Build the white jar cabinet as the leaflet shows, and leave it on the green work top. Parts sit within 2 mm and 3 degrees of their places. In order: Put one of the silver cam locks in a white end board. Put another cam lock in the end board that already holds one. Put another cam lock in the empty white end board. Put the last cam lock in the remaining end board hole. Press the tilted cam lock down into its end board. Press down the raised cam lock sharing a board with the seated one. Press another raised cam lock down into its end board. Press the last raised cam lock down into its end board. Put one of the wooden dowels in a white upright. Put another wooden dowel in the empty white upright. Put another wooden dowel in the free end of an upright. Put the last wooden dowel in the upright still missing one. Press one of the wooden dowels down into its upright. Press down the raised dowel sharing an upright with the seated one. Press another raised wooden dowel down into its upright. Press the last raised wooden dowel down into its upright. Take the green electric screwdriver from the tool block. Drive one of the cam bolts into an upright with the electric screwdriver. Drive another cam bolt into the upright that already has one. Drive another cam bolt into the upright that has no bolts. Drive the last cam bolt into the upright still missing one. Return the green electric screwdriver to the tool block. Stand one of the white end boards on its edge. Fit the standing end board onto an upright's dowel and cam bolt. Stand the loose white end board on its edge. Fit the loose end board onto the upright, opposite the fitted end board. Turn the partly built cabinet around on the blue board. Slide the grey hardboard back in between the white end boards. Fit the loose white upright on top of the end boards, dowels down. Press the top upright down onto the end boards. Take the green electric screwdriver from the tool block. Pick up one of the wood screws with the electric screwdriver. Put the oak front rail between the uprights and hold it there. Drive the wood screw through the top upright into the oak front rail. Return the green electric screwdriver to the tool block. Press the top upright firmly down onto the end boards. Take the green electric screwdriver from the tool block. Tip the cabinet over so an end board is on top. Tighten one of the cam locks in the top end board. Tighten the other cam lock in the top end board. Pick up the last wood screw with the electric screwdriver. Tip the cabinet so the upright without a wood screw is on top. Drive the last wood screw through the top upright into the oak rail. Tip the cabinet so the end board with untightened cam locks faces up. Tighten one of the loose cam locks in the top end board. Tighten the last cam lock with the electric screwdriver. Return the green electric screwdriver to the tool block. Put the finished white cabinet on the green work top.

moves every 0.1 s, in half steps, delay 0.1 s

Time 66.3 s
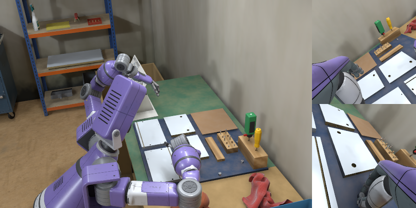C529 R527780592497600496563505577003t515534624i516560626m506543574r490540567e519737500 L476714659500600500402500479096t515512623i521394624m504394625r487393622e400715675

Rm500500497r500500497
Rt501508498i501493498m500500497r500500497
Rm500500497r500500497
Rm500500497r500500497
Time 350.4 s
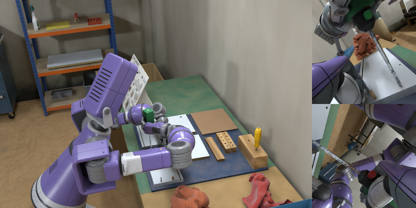C529 R476741638473504596404503473000t514545619i520557620m504549622r488554620e513713530 L497778627504594465467534588000t521456580i517451625m506456574r490460566e421760673

Li498489502
hold
R502500501
R502502501 Li498489502
R502506501
R502506501
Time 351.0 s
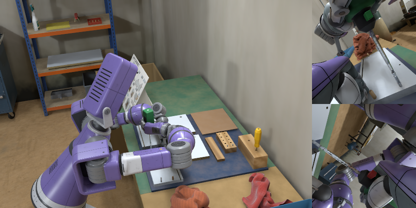C529 R476742638473504596404503473000t514545619i520557620m504549622r488554620e513713530 L497778627504594465467534588000t521456580i517450625m506456574r490460566e421760673

R502508501
hold
Rm500492496 Li498489502
hold
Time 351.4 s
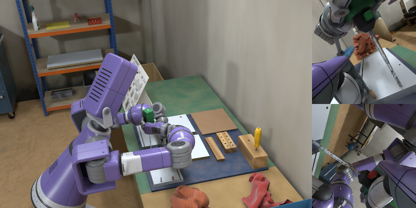C529 R476742638473505596404503473000t514545619i520557620m504549622r488554620e513713530 L497778627504594465467534588000t521456580i517450625m506456574r490460566e421760673

Rt503534478m501493497
Rm502496499
hold
R503508500m501493496 Li498489502
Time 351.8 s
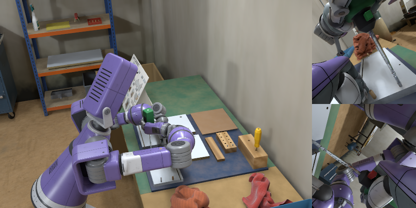C529 R476742638473505596404503472000t513545619i519557620m504549622r488554620e513713530 L497778627504594465467534588000t521456580i517450625m506456574r490460566e421760673

hold
hold
hold
hold
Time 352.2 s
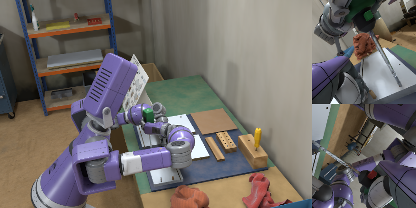C529 R476742638473505596404502472000t513545619i519557620m504549622r488554620e513713530 L497778627504594465467534588000t521456580i517450625m506456574r490460566e421760673

Li498489502
hold
hold
R503508500
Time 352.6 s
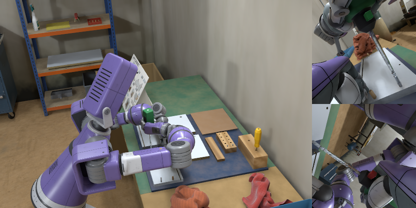C529 R476742638473505596404502472000t513545619i519557620m504549622r488554620e513713530 L497778627504594465467534588000t521456580i517450625m506456574r490460566e421760673

hold
hold
R503510500
R503512500
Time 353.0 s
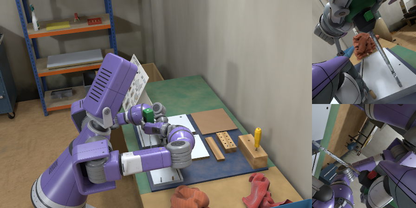C529 R476742639472505596404502472000t513545619i519557620m504549622r488554620e513713530 L497778627504594465467534588000t521456580i517450625m506456574r490460566e421760673

hold
R503514500
hold
Li498489502
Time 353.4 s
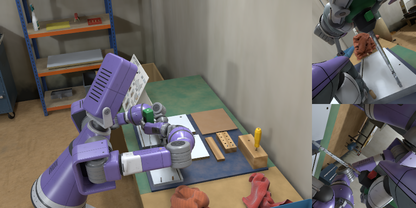C529 R476742639472505596404502472000t513545619i519557620m504549622r488554620e513713531 L497778627504594465467534588000t521456580i517450625m506456574r490460566e421760673

R504514498
hold
hold
hold
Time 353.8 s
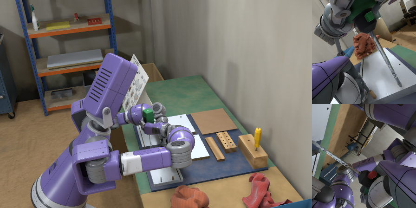C529 R476743639472505596404502472000t513545619i519557620m504549622r488554620e513713531 L497778627504594465467534588000t521456580i517450625m506456574r490460566e421760673

R503514500
Li498489502
R504514498
Rt505534479
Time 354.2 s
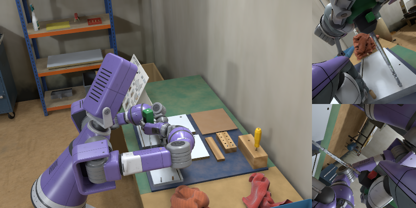C529 R476743639472505596404502472000t513545619i519557620m504549622r488554620e513714531 L497778627504594465467534588000t521456580i517450625m506456574r490460566e421760673

R504514498
hold
R504516498
hold
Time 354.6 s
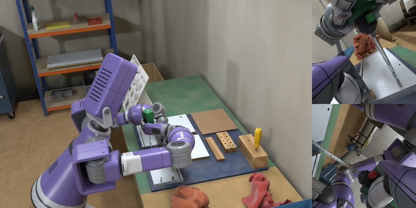C529 R476743638472505596404502472000t513545619i519557620m504549622r488554620e513714531 L497778627504594465467534588000t521456580i517450625m506456574r490460566e421760673

hold
R506516499
hold
R504516498
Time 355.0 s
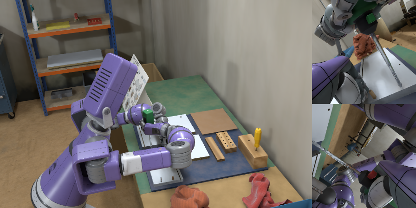C529 R476743638472505596404502472000t513545619i519557620m504549622r488554620e513714531 L497778627504594465467534588000t521456580i517449625m506456574r490460566e421760673

R504516498
hold
R506516499
hold
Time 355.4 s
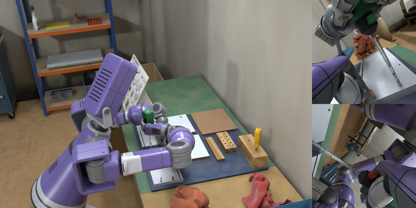C529 R476743638472505596404502472000t513545619i519557620m504549622r488554620e513714531 L497778627504594465467534588000t521456580i517449625m506456574r490460566e421760673

R504516498
R504516498 Li498490502
hold
R506518499
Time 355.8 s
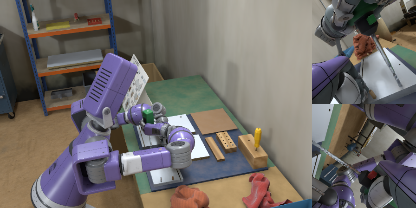C529 R476744638472505596404502472000t513545619i519557620m504549622r488554620e512714531 L497778627504594465467534588000t521456580i517449625m506456574r490460566e421760673

hold
Rt509535478m501491496r501496499
hold
R504518498
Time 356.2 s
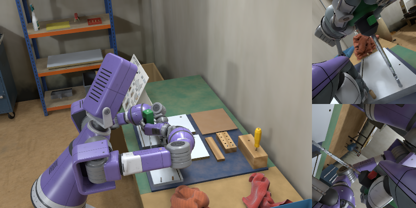C529 R476744639472505596404502471000t513545619i519557620m503549622r488554620e512714531 L497778627504594465467534588000t521456580i517449625m506456574r490460566e421760673

hold
R504518498
R504518498
Li498491502
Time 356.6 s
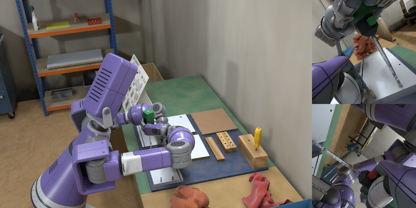C529 R476744639471505596404503471000t514544619i519557620m502548622r488554620e512714531 L497778627504594465467534588000t521456580i517449625m506456574r490460566e421760673

hold
R505520497
Li499492501
Li499493501
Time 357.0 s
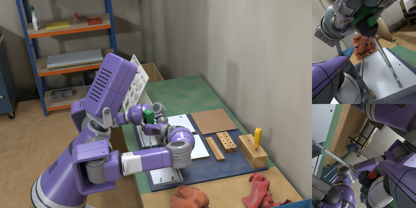C529 R476744639471505596404503471000t514544619i519557620m503548622r488554620e512714531 L497778627504594465467534588000t521456580i517449626m506456574r490460566e421760673

R504522498
hold
Li499493501
hold
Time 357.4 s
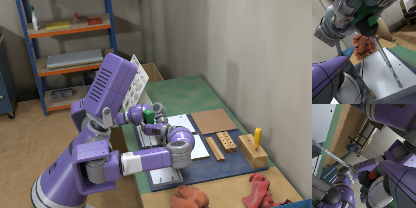C529 R476744639471505595404503471000t514544619i519557620m503548622r488554620e512714532 L497778627504594465467534588000t521456580i517449625m506456574r490460566e421760673

hold
R505510497 Li499494501
R505500497
R504488498
R504476498 L501512498
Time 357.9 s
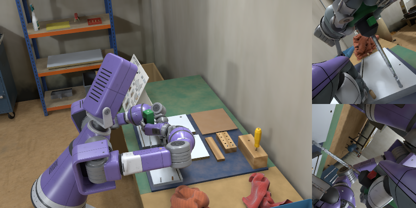C529 R476744638471506596404503471000t514544619i519557620m503548622r488553620e512714531 L497778627504594465467534588000t521456580i517450625m506456574r490460566e421760673

R501458498e501474493 L501494498
R501446498t506535477m502494496r500499500e499460494 L501470498
R500444500 L501444498
R500452500 L500430500i500501500
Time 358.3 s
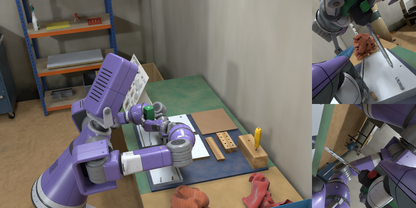C529 R476736638473504596404503473000t516544619i519557620m503547621r488553620e513709529 L498776626503594466466533588000t521456580i517448626m506456574r490460566e422759674

R500472500 L500430500i501503499
R500490500500500500500 L500438500i501503499
L500464500
L500486500i500501500
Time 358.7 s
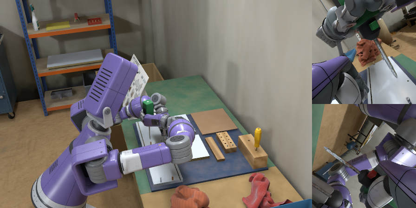C529 R476730638473504596404503473000t516545619i520557620m504548621r488554620e512706529 L498762626503594466466533588000t521456580i517451625m506456574r490460566e425755677

Rt504535477m501494498r500497499 Li500501500
hold
hold
hold
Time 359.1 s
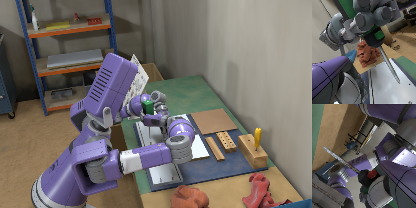C529 R476730638473504596404503473000t516545619i520557620m505548622r488554620e512706529 L498760627503594466466533588000t521456580i517452625m506456574r490460566e426754677

hold
hold
R498500499
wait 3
B500502500
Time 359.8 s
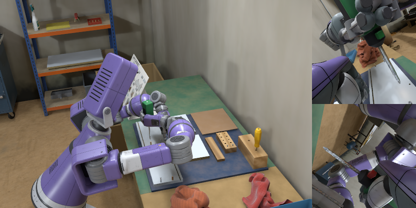C529 R476730638473504596404503473000t516544619i520557620m506548622r488553620e513706529 L498760626503594466466533588000t521456580i518452625m506456574r490460566e426754677

B500507500
B500515499
Rt503535478m499492496r501497499 L499502504 B500522499
B500528499
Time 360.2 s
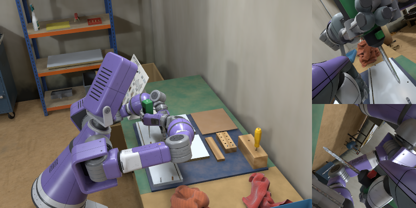C529 R475730642473503596404503473000t516544619i520557620m506548622r488553620e512706531 L497760630503594466466533588000t521456580i518452625m506456574r490460566e426754680

B500532499
Rm501494497r500496498 B500534499
B500533499
B500530499
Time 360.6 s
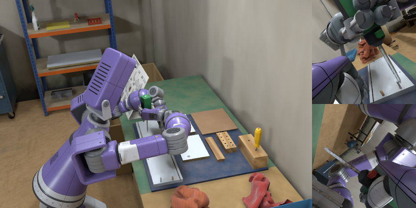C529 R473730655473504596404503473000t515544619i520557620m504548621r488553619e509706543 L494760643503594466467533588000t521456580i518452625m506456574r490460566e423754692

B500525499
B500519499
B500512500
hold
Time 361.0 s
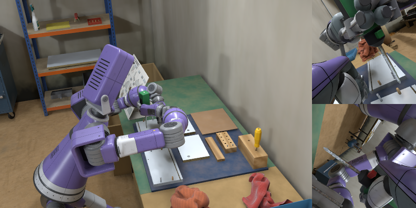C529 R471730664473504596404503473000t516544619i520557620m505548622r488552619e507706554 L492760652503594466467533588000t521456580i518452625m506456574r490460566e421754703

hold
Rm500493496r501498500
hold
hold
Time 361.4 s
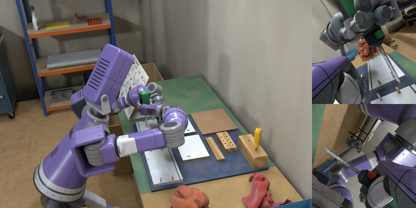C529 R471730665473504596404503473000t516544619i520557620m505548622r488552619e507706555 L492760653503594466467533588000t521456580i518452625m506456574r490460566e421754704

hold
hold
R504470498500502500500 L500478503500498500500
R511440496500504500500 L500452510502494501500
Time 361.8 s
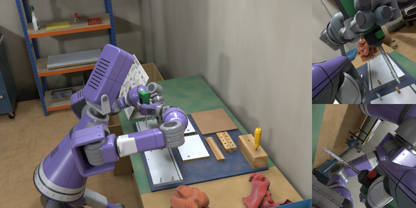C529 R471730665473504596404503473000t516544619i520557620m505548621r489553620e507706555 L492760653503594466467533588000t521456580i518452625m506456574r490460566e421754704

R523414491498510499500 L501428521503488503500
R537408486498516499500 L501420530505482504500
R559420479500524500500e492448447 L503430541509476505500
R578446471499532502500e493464440 L502454548511472506500
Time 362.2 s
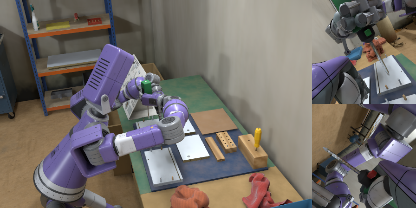C529 R477712663482504598402503482000t516544619i520557620m505548621r489553620e506697550 L493745658504595469457530585000t521456580i518452625m506456574r490460566e423748707

R588472469500538500500e495484437 L504476552509470508500
R594490468498540499500e495496437 L505490553509468508500
R594498468498540499500e494500441 L505498553511468506500
R592500470499538502500e494502448 L503502549509470505500
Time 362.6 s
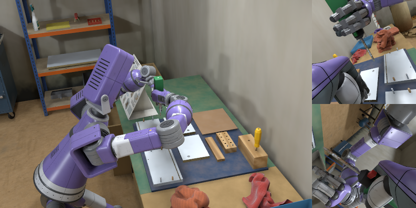C529 R494707657506504600400503506000t516544619i520557620m505548621r489553620e505693537 L493741668505597476440523577000t521456580i518452625m506456574r490460566e418740711

R591498471500538500500e495504459 L501500543507476504500
R591500471498538499500e493504461 L501500530506482502500
R591500471498540499500e494504469 L502500517503490503500
R595500470499540502500e493500471 L501500506502496501500
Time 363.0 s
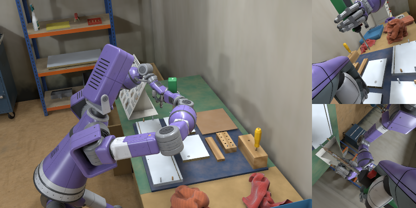C529 R517707650536504593407503536000t516544619i520557620m505548621r489553620e504694527 L494741678506598482426516565000t521456580i518452625m506456574r490460566e413735713

R594500471499540502500e495502478
R593498473500540500500e497504485
R593500473498540499500
R590500473498538499500
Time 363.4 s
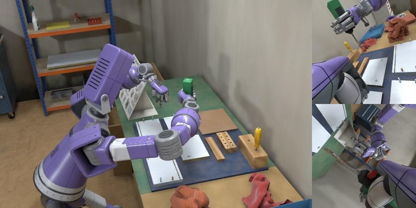C529 R536707644559504581419503558000t516544619i520557620m505548621r489553620e503695523 L494741678506598483426516565000t521456580i518452625m506456574r490460566e412735713

R593498473500540500500t502535478i500484494m499493497
R591500474499540502500
R596498475499540502500m500494498
R593498475500538500500m501497499
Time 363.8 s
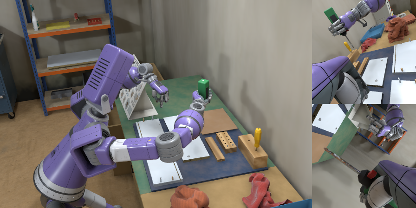C529 R559708637581504558441503581000t515545619i520557620m503548621r489553620e503698522 L494741678506598483426516565000t521456580i518452625m506456574r490460566e412735713

R593498475500540500500
R594498474500540500500m501494497
R594498477500538500500
R597498476500540500500
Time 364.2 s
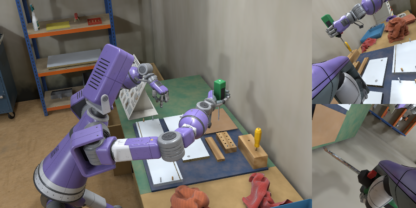C529 R579708631594504534466503594000t515545619i520557620m505549622r489553620e505700527 L494741678506598483426516565000t521456580i518452625m506456574r490460566e412735713

R597498476498540499500
R594500477498540499500m500492496
R594512477500540500500
R589530480500536500500
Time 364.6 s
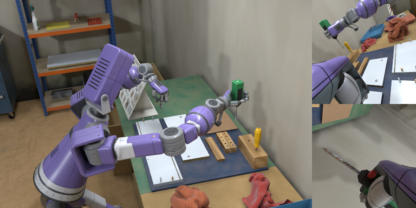C529 R600708624600503506494504600000t515545619i520557620m505549622r489554620e507703538 L494741678506598483426516565000t521456580i518452625m506456574r490460566e412735713

R572560485500526500500
R547586490500516500500
R529598493500510500500
R515588497
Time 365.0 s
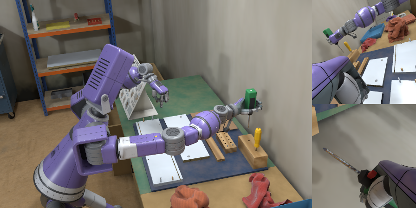C529 R614722620599504488512504599000t515545619i520557620m505549622r489554620e507713553 L494741678506598483426516565000t521456580i518452625m506456574r490460566e412735713

R506566499500502500500
R502548501
R499524502
hold
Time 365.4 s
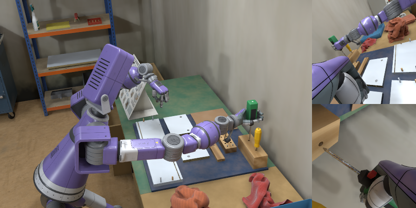C529 R615735620599503486513504599000t515545619i520557620m505549622r489554620e506724558 L494741678506598483426516565000t521456580i518452625m506456574r490460566e412735713

R500498500500500503500
hold
hold
R497500503
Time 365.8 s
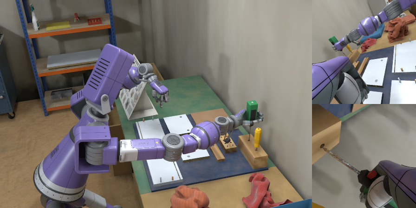C529 R615735620599504487513504599000t515545619i520557620m505549622r489554620e506725558 L494741678506598483426516565000t521456580i518452625m506456574r490460566e412735713

R499504504
R499510504
R499512502
R499512502
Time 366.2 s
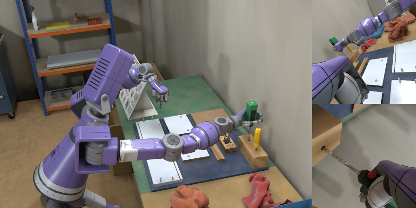C529 R615737620599504487513504599000t515545619i520557620m505549622r489554620e505725559 L494741678506598483426516565000t521456580i518452625m506456574r490460566e412735713

R498514499
hold
R500502500
hold
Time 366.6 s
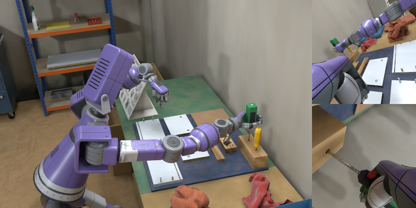C529 R615739620599504487513504599000t515545619i520557620m505549622r489554620e505728559 L494741678506598483426516565000t521456580i518452625m506456574r490460566e412735713

hold
hold
hold
R500518500
R500540500
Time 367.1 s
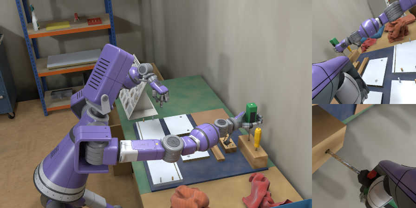C529 R615739620599504487513504599000t515545619i520557620m505549622r489554620e505727559 L494741678506598483426516565000t521456580i518452625m506456574r490460566e412735713

R499552502
R500548500
R500536500
R500528500501500498500t502527485i500488496m500494497r500497499
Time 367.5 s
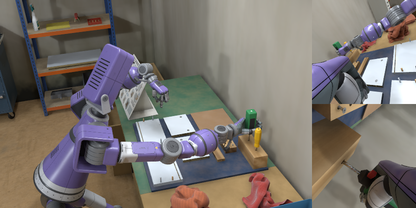C529 R615748620599504487513504599000t515545619i520557620m505549622r489554620e502734564 L494741678506598483426516565000t521456580i518452625m506456574r490460566e412735713

R500514500t500510496i500496499m500498499r500499500
Rt500499500i500501500m500501500r500501500
Ri500501500m500502500r500502500
Rt499500499i500501500m500502500r500502500
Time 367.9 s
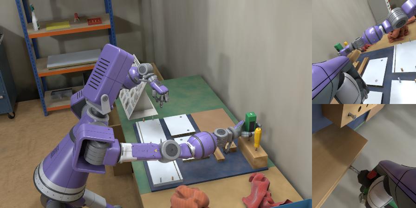C529 R615752620599503487513504599000t515542620i520558621m505549622r489554620e500737567 L494741678506598483426516565000t521456580i518452625m506456574r490460566e412735713

Rt499500499i500502500m500502500r500503500
Rt499493501i500507502m500508501r500508500
Rt499481503i500520504m500519502r500515501
Rt500470504i500528504m500524503r499520501
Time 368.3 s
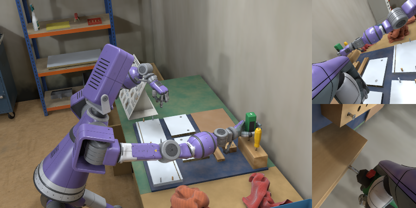C529 R615751620599503487513503599007t515538620i520564622m505555623r489560620e500737567 L494741678506598483426516565000t521456580i518452625m506456574r490460566e412735713

Rt500473503i501526502m499525502r499522501
R500502500t500478502i501521501m499523501r499518501
Rt500486500m499518500r500517500
Ri500506500
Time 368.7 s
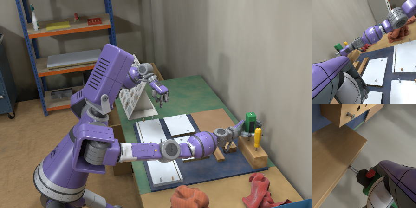C529 R615752621599504487513503599070t514506625i521596626m504586625r488585622e500737567 L494741678506598483426516565000t521456580i518452625m506456574r490460566e412735713

Ri500500499
Ri500498500r500502500
Ri500497500
Ri500496500
